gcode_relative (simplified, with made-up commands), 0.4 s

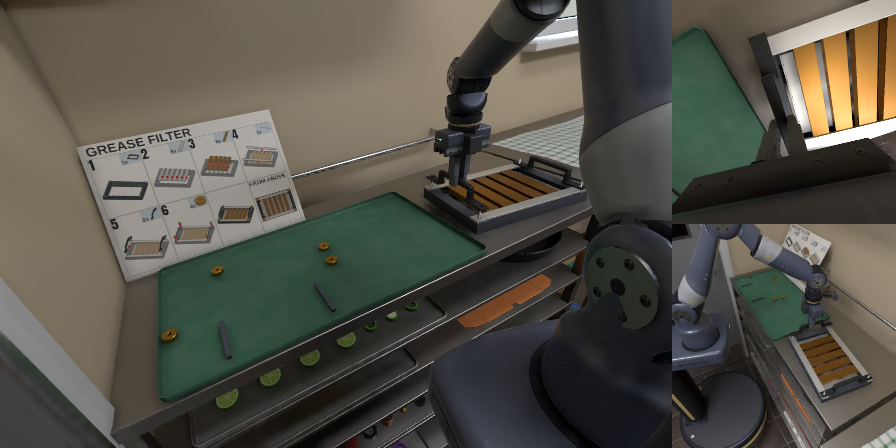R 544 -66 92, 0 0 -100, 16 -99 0, 13. Base. Camera -83 298 417, 85 -9 -52, -17 -98 -10

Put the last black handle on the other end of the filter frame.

G91 G1 X-0.4 Y1.5 Z-1.5 A0.3 B-0.4 C0.0 S0.0
